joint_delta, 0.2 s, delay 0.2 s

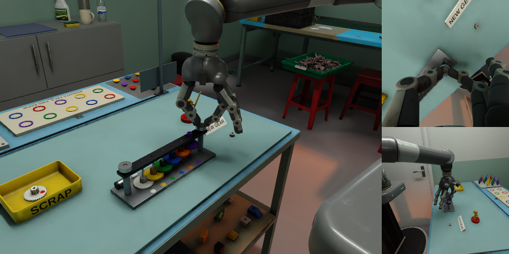R joints 56 67 84 109 -97 93 157, 572 -4 121, 0 0 -100, -70 -71 0, 8, tips 0 -16 173, 30 97 176, 0 15 176, -30 96 176. Torso joints 734. Base. Camera 34 471 493, 68 -55 -49, -62 -79 3

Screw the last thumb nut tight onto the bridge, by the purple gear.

R499498499499502499500505t500496502i500511494m500500501r500511494 B500500500
